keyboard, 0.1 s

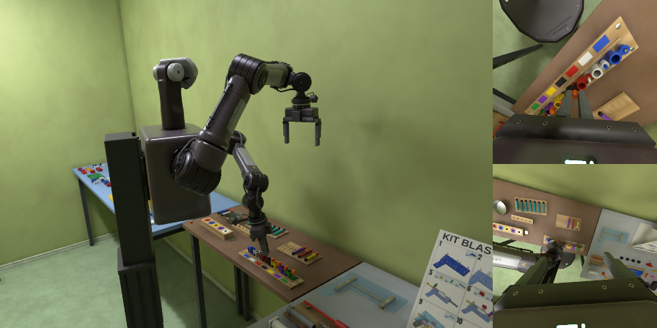R 187 254 1238, 0 100 0, 82 0 -58, 110. L 40 679 1223, 20 98 -5, 25 0 97, 12. Base. Camera 741, -1 26 97, 100 5 0

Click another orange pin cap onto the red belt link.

L> d1 x12
